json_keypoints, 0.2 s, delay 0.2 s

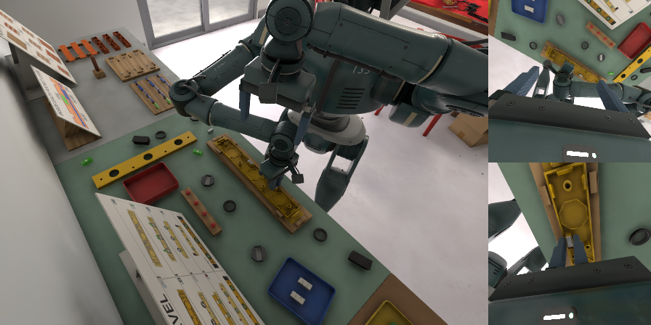R 318 -28 41, 0 1 -100, 94 -33 0, 15. L 415 -35 358, 0 0 -100, 0 -100 0, 110. Base. Camera 776 105 707, -56 -30 -77, -52 85 5
{"right": {"points": [318.3, -29.3, 161.4, 301.8, -22.3, 41.5, 334.7, -34.0, 41.4]}, "left": {"points": [415.1, -35.3, 477.6, 415.4, -100.4, 357.6, 415.2, 29.6, 357.5]}, "base": [0.0, 0.0, 0.000]}

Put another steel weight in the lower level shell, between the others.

{"right": {"points": [320.0, -33.0, 190.1, 303.6, -26.0, 70.2, 336.4, -37.7, 70.1]}, "base": [-0.1, 0.1, 0.000]}
